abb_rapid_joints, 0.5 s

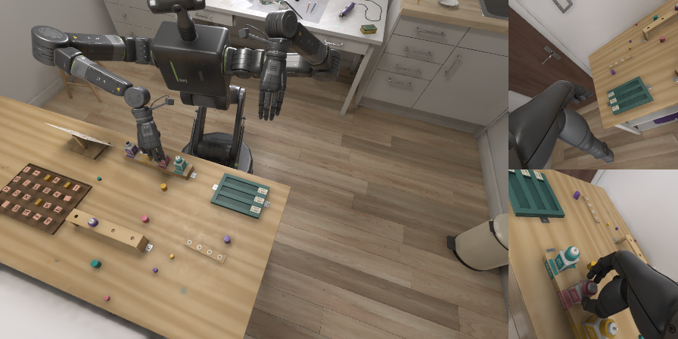R joints 131 29 -119 124 68 -52 79, 445 -34 97, 0 0 -100, 90 44 0, 32, tips 15 23 125, 23 71 126, 6 70 125, -10 40 65, -21 39 59. L joints 154 79 -90 118 101 -104 41, 349 351 336, 0 0 -100, -100 0 0, 96, tips 15 12 123, 21 -106 124, 4 -106 125, -13 -107 122, -28 -104 102. Torso joints 190. Base. Camera 973 409 901, -54 -7 -84, -17 98 2
T_ROB_R: MoveAbsJ [130.9,29.3,-118.9,124.1,67.7,-51.8,79.4], vmax, fine, tool0;
T_ROB_R: g_MoveTo 32.4;
T_ROB_R: Set_thumb [15.1,23.0,124.5];
T_ROB_R: Set_index [23.5,70.7,125.9];
T_ROB_R: Set_middle [5.8,70.0,125.3];
T_ROB_R: Set_ring [-9.8,39.6,64.6];
T_ROB_R: Set_little [-21.5,39.0,58.6];
T_ROB_L: MoveAbsJ [153.7,79.0,-90.2,118.2,101.4,-103.5,40.6], vmax, fine, tool0;
T_ROB_L: g_MoveTo 96.0;
T_ROB_L: Set_thumb [15.0,12.0,123.1];
T_ROB_L: Set_index [21.1,-105.7,124.2];
T_ROB_L: Set_middle [4.0,-106.2,125.3];
T_ROB_L: Set_ring [-12.5,-106.9,121.5];
T_ROB_L: Set_little [-28.1,-104.4,102.2];
Set_torso [190.3];
Set_base [0.0,0.0,0.0];

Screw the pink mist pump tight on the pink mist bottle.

T_ROB_R: MoveAbsJ [124.4,37.0,-115.5,114.7,100.0,-36.5,7.7], vmax, fine, tool0;
T_ROB_R: Set_thumb [15.4,23.3,124.6];
T_ROB_R: Set_index [23.4,70.6,125.9];
T_ROB_R: Set_middle [5.8,70.2,125.3];
T_ROB_R: Set_ring [-9.7,39.9,65.9];
T_ROB_R: Set_little [-21.2,39.0,58.6];
Set_base [0.0,0.2,0.0];
